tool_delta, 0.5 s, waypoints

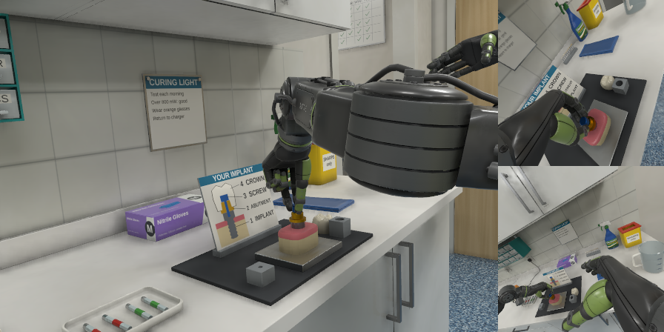R 459 -65 869, -75 45 -48, -53 2 85, 96, tips 15 -12 123, 21 106 124, 4 106 125, -13 107 122, -28 104 102. L 77 187 720, 1 100 -1, 24 -1 -97, 11, tips 14 -35 124, 24 -62 125, 6 -60 124, -10 -42 57, -22 -42 51. Camera 292, -1 14 99, 100 7 0

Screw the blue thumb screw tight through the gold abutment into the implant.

R500500500500500500500 L499499500501500571497t500500500i500500500m500500500r500500500l500500500
